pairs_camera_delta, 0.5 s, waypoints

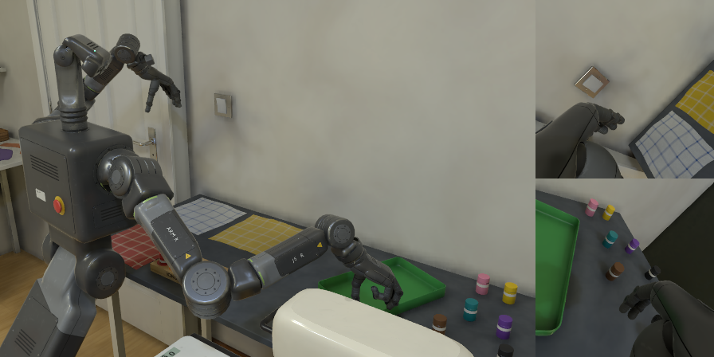R 249 292 1245, -1 94 35, 100 -1 3, 59, tips 15 10 125, 24 84 125, 6 84 125, -10 40 66, -21 39 60. L -348 -240 1757, 0 94 35, -75 23 -62, 96, tips 15 12 123, 21 -106 124, 4 -106 125, -13 -107 122, -28 -104 102. Base. Camera 831, 0 -94 -35

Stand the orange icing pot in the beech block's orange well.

R: position x=+56 y=+35 z=-77 rotation rx=-0.2 ry=+16.1 rz=+5.9 grip=+1 thumb thumb_x=+0 thumb_y=+1 thumb_z=+0 index index_x=+0 index_y=-1 index_z=+0 middle middle_x=+0 middle_y=+0 middle_z=+0 ring ring_x=+0 ring_y=+0 ring_z=+0 little little_x=-1 little_y=+0 little_z=-1 | L: position x=+0 y=+0 z=+0 rotation rx=-0.1 ry=+0.0 rz=-0.1 | base forward=+0 left=+0 turn_left=+0.0
